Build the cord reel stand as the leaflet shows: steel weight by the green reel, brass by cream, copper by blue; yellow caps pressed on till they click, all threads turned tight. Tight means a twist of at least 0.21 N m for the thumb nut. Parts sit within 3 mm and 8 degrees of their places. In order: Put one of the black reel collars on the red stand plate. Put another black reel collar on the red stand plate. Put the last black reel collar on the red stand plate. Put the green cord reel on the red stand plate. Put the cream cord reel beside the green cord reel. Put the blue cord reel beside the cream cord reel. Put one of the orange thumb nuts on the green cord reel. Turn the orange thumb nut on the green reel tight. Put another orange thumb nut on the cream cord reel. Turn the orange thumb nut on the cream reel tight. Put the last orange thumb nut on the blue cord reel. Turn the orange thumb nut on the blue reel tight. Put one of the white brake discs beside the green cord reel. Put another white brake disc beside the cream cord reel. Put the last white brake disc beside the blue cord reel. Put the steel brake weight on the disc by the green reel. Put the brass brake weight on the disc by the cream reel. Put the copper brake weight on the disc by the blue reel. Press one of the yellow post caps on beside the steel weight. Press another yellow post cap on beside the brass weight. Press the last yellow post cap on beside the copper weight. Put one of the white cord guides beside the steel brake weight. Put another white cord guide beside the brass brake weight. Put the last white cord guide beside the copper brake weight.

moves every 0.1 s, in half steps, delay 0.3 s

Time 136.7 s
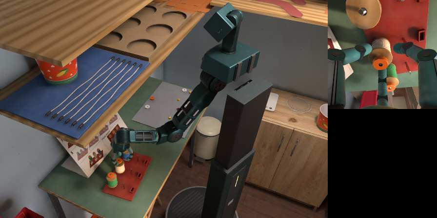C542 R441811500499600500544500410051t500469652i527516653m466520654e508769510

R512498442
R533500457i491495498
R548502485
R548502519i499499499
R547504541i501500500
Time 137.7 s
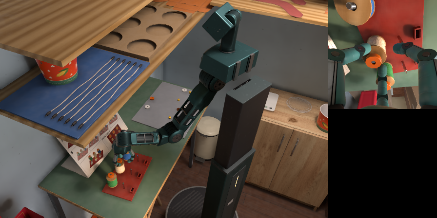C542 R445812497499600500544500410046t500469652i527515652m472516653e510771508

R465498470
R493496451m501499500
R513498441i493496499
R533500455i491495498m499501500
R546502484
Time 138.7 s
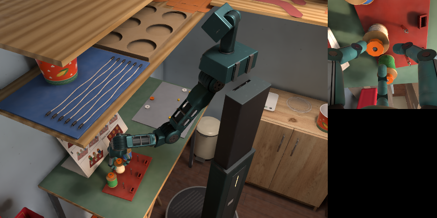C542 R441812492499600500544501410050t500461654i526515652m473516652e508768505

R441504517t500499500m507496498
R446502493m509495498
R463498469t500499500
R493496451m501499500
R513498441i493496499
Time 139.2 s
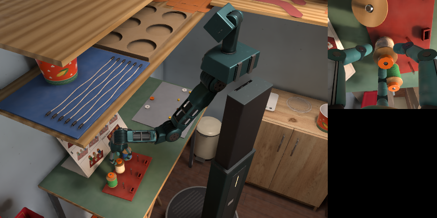C542 R440812500499600500544500410049t500470652i527516652m467519653e506768509

R532500456i490494498
R546502484i495497499m499501500
R549502518i499500500
R548504542t500507499
R525502550t500509498
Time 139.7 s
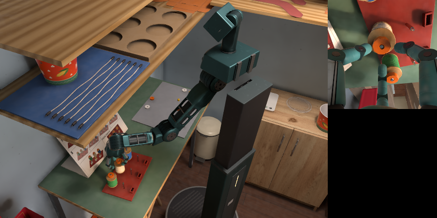C542 R437812491499600500543501410046t500468652i527516653m474515652e504764504

R492498546t500504499
R461502531t500501500
R442504520t500499501m507496499
R446502496m509495499
R463498469t500499500
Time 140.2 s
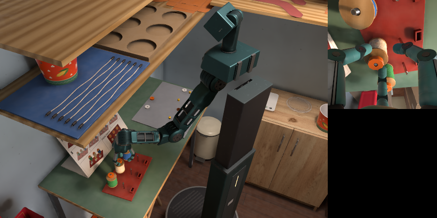C542 R444812499499600499544500410050t500470652i526515652m466519653e510770509

R493496448m501499500
R514498439
R533500455i491495498m499501500
R545502486
R548502519i499499500
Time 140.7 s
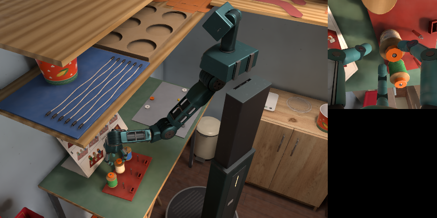C542 R434812497500600500543500410051t500469652i534520654m474515652e502763506

R548504542t500507499i501500500
R525502550t500509498
R491500547t500504499
R459502532t500501500
R441504517t500499500m507496498
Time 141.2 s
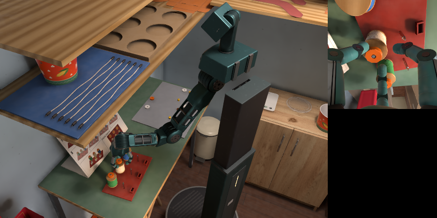C542 R443812495499600500544500410047t500466653i526515652m473515652e510770507

R446502493m509495498
R464498471t500499500
R493496451m501499500
R514496439i493496498m499500500
R533500455i490494498
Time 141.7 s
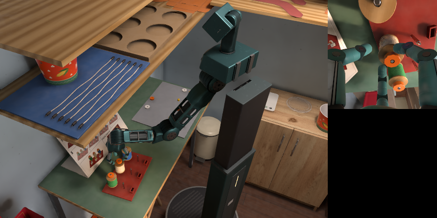C542 R435813500500600500543500410047t500469652i528516653m472516652e503765508

R546504484i495497499
R548504519i499500500
R548504542t500507499
R525502550t500509498
R492498546t500504499
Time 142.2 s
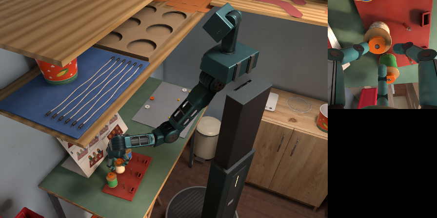C542 R438812490498600500543501410049t500462653i526515652m473515652e506766504

R459500532t500501500
R446504517t500499501m507496499
R470504493m509495498
R504500471t500499500m505497499
R517496470m501499500
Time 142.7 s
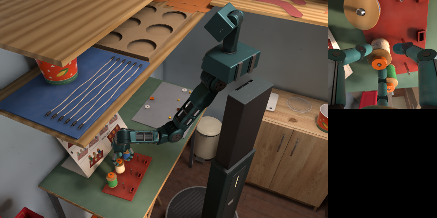C542 R442812500499600500544500410050t500470652i526515652m466520654e508769510

hold
hold
hold
Rm499500500
hold
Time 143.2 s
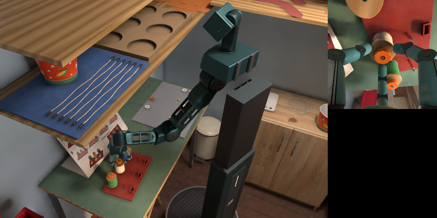C542 R439812496499600500543500410045t500469652i526515652m474515652e506767507

hold
R503498500
hold
hold
hold
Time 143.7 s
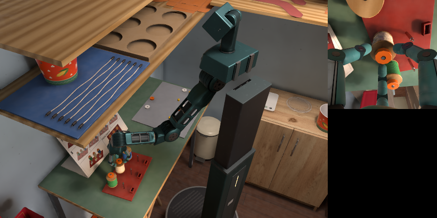C542 R439813496500600500543500410045t500469652i526515652m473516652e506767507

R523500499
R543500502
R526500519
R491500536
R461500534
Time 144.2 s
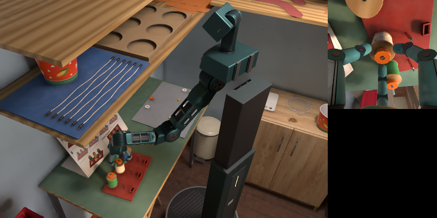C542 R440813496500600500543500410046t500469652i526515652m473516652e507768507

R443502521m506496498
R449502493m509495498
R466500465
R493498448i501500500m501499500
R512496439i495497499
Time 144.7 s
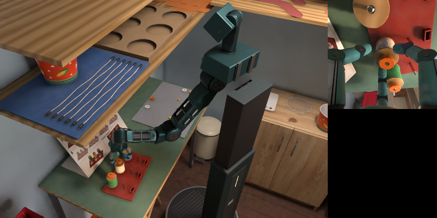C542 R439812501499600500544500410050t500469652i526515652m467519654e506768509

R532500456i491495498
R545502486i495497499m499501500
R548502519i499499500
R547504541t500506499
R523502551t500508498
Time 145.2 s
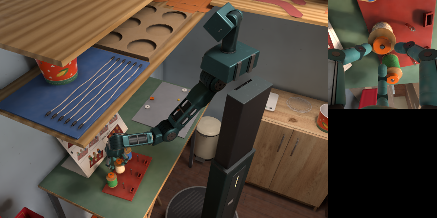C542 R437812491499600500543501410046t500468652i528516652m474515652e504764504

R491498547t500504499
R459500532t500501500m502499500
R443504518t500499501m508495499
R447504494m510494498
R463500469t500499500m505497499
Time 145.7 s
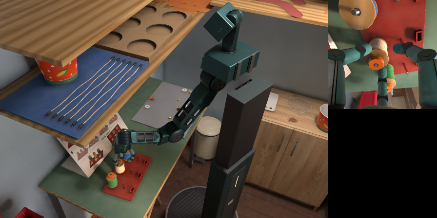C542 R444812499499600499544500410050t500470652i526515652m466520654e510771509

R492496450m501500500
R514496439m499501500
R533500455i491495498
R546502484
R546502518i499499500
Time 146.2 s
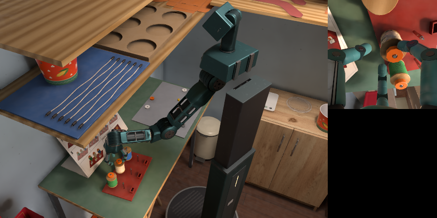C542 R434813497501600500543500410051t500469652i534520654m474515652e501763506

R547504541t500507499
R524502552t500509498i501501500
R491498547t500504499
R459500532t500501500
R440504518t500499500m508495498
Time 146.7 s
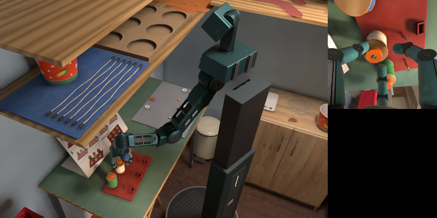C542 R443813495499600500544500410047t500466653i526515652m473515652e510770507

R447502494m510494498
R465498470t500499500m505497499
R493496451m501500500
R514496439i494497499
R531500453i491495498m498501500
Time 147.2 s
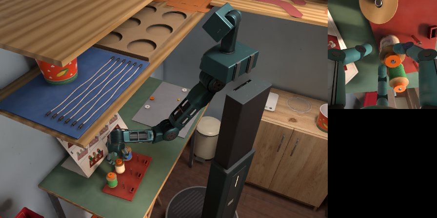C542 R435813500500600500543500410046t500469652i528516652m473516652e504766509

R544504483i495497499
R546502518i499499500
R548504542
R526500553t500508499
R492498549
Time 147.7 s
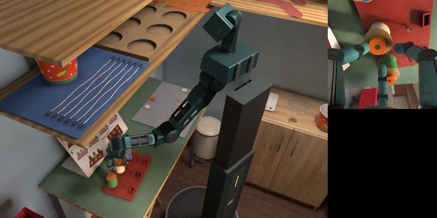C542 R438812490498600500543501410049t500464653i527515652m473516652e506766504

R461502531t500501500m502499500
R443502518t500499500m508496499
R466502495m510494498
R503500472m505497499
R518498471m501500500
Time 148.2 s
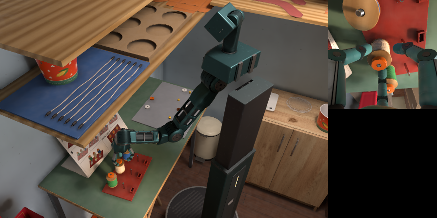C542 R442813500499600500544500410051t500470652i527515652m465520654e508770510

R513496482
hold
Rm499501500
hold
hold
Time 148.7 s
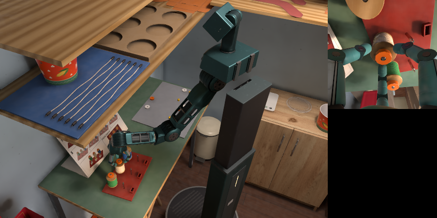C542 R439813496499600500543500410045t500469652i527515652m474515652e506767507

R502500501500466500500t500505500i496498500m504498500
R503500500500432500500
R502500501500418500500t500505500i496498500m504498500
R499500502500418500500t500505500i496498500m504498500
R498500503500418500500t500505500i496498500m504498500
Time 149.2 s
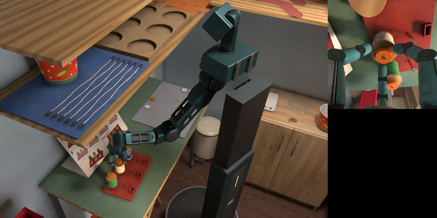C542 R439813496500600500551500414044t500470652i526515652m474515652e507768508

R499500502499418502500t500505500i496498500m504498500
R502500501499418502500t500505500i496498500m504498500
R502500501500424500500t500505500i500500501m500500499
R499500502500452500500t500501499i499499499m502499499
Rt500508496i490494495m511494495
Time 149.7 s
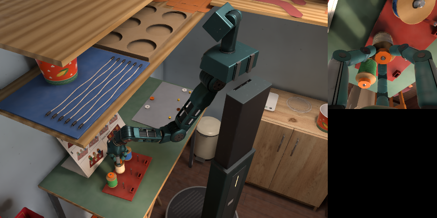C542 R438813496500600500596500473030t500478652i520512652m479512653e515775514

Rt500514493i482489490m520488490
Rt500513494i484491492
hold
hold
Rt500513494i484491492m519489490
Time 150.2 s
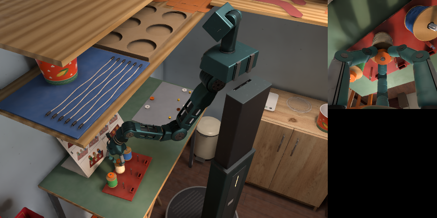C542 R438813496500600500600500510025t500481652i517510651m480512652e516776517

R503498500m520489490
R504498498i484491491m520488489
Rt500514493i483491490
Rt500516492i481489489m523487487
Rt500518491i479488487m525486485
R504498498
R504498498500506500500
R504498498500540500500
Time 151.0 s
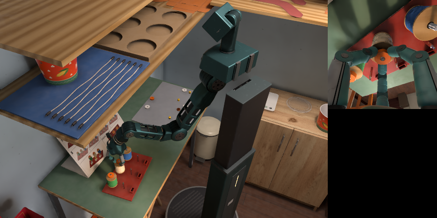C542 R438813496500600500600500509024t500481652i517510651m480511652e516776517

R504498498500578500500
R504498498500598500500
R502498497500602500500
R502498497500602500500
R501498496500602500500
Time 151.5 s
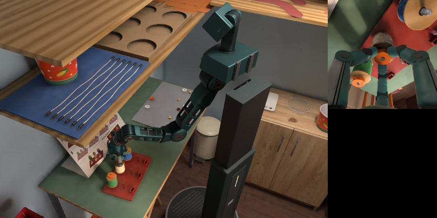C542 R439813497500600500596500472024t500482652i517510651m480511652e515775515

R501498496500602500500
R498498496502598501500
R498496496503564500500
Ri479489487m524486486
R497498498500508500500i479489488
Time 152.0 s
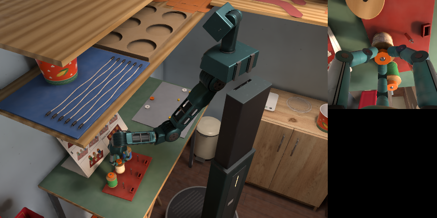C542 R439813497500600499537499407024t500482652i517510651m480511652e506767508

Ri479489488
Ri479489488
Rt500513493i484492491m519489490
R495496496t500504498i494497497m507496497
Rt500499500i501500500m499500500
Rt500499500i501501500
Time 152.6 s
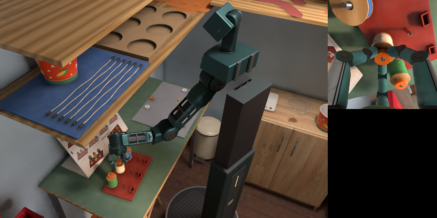C542 R440813497500600500520500402024t500482652i516510651m480512652e503764506

Rt500499500i501501500m499501500
Rt500499500m498501500
Rt500495500i503502500m496502500
R500498500t500493500i504502500m497501500
Ri504502500m499501500
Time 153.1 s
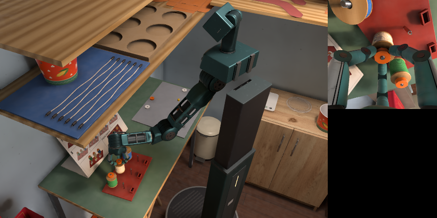C542 R439813496500600500519500402030t500479652i520512652m478512652e502763505

R502496501
R501474506t500494500i506504500m495503500
R501450516500496500500t500493500i507504500m494504500
R504448550500492500500
R507464586500486500500
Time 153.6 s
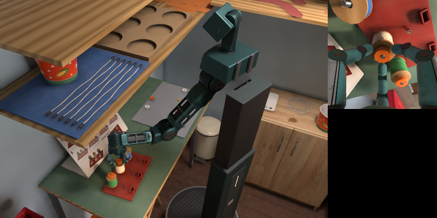C542 R439812496500600500518500402040t500471652i524514652m476514652e502763505

R509484607500484500500
R511498611500484500500
R511508611500486500500
R510512609501488498500
R512514610503490500500
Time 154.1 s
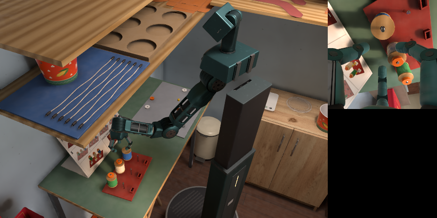C542 R440802515499600500528500404054t500465652i531518652m470518653e504768513

R513516608502492501500
R515516609500494500500
R517516611500496500500
R519516610502496501500
R522516607
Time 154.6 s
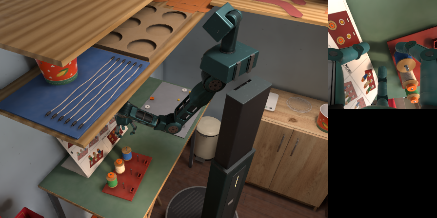C542 R444806544500600500538500407054t500465652i531518652m469518653e510774528

R524514606
R526516605
R527516606
R530516605
R532514607
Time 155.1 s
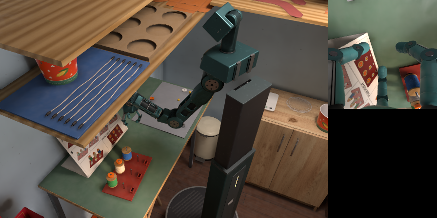C542 R449810574500600500540500408054t500465652i531518652m469518653e515776540

R533516605500502500500
R536516605
R537516603502504501500
R538516601
R540516602502504501500
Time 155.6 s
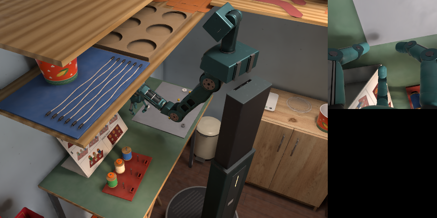C542 R458815602500600499539499408054t500465652i531518652m469518653e518775551

R541516604
R540516602
R540520598502502501500
R538522594502504501500
R533520581
